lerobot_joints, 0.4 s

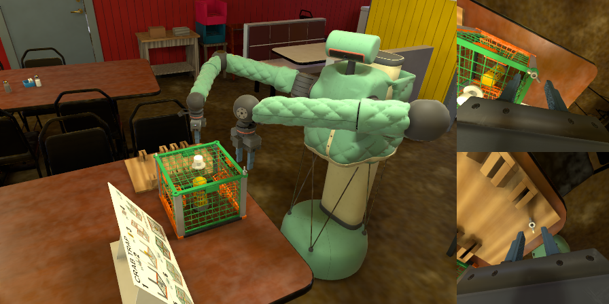R joints 108 69 -111 118 -86 83 -95, 660 -390 78, 0 0 -100, -60 -80 0, 34. L joints 123 38 -113 103 -66 83 62, 753 139 262, 0 0 -100, -5 100 0, 50. Torso joints 501. Camera 1337 916 903, -47 -71 -53, -84 55 0
{"right_j1.pos": 107.8, "right_j2.pos": 68.6, "right_j3.pos": -110.7, "right_j4.pos": 118.1, "right_j5.pos": -86.4, "right_j6.pos": 83.1, "right_j7.pos": -95.0, "right_grip.pos": 31, "left_j1.pos": 123.0, "left_j2.pos": 38.0, "left_j3.pos": -113.2, "left_j4.pos": 103.4, "left_j5.pos": -66.0, "left_j6.pos": 82.5, "left_j7.pos": 61.7, "left_grip.pos": 45, "t1.pos": 500.7}

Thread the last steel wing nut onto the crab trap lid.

{"right_j1.pos": 106.6, "right_j2.pos": 68.7, "right_j3.pos": -111.0, "right_j4.pos": 118.1, "right_j5.pos": -87.5, "right_j6.pos": 82.0, "right_j7.pos": -94.9, "right_grip.pos": 31, "left_j1.pos": 123.0, "left_j2.pos": 38.1, "left_j3.pos": -113.1, "left_j4.pos": 103.4, "left_j5.pos": -66.0, "left_j6.pos": 82.6, "left_j7.pos": 61.6, "left_grip.pos": 45, "t1.pos": 500.8}
